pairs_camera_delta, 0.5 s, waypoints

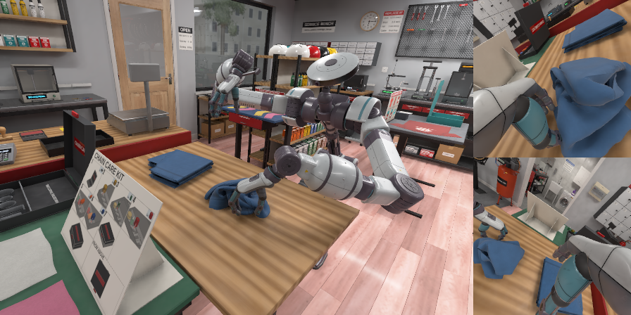R -46 -217 1133, -5 92 39, -69 25 -67, 119, tips 21 -14 152, 30 130 154, 6 130 155. L 44 198 911, -5 92 40, 100 6 -2, 50, tips 21 -23 153, 30 -93 155, 6 -94 154. Base. Camera 572, 5 -92 -39

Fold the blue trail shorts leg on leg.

R: position x=+0 y=-1 z=+1 rotation rx=-0.1 ry=+0.0 rz=+0.0 | L: position x=+1 y=-8 z=+21 rotation rx=+0.1 ry=+0.0 rz=+0.0 grip=-1 thumb thumb_x=+0 thumb_y=+0 thumb_z=+0 index index_x=+0 index_y=+1 index_z=+0 middle middle_x=+0 middle_y=+0 middle_z=+0 | base forward=+0 left=+0 turn_left=+0.0
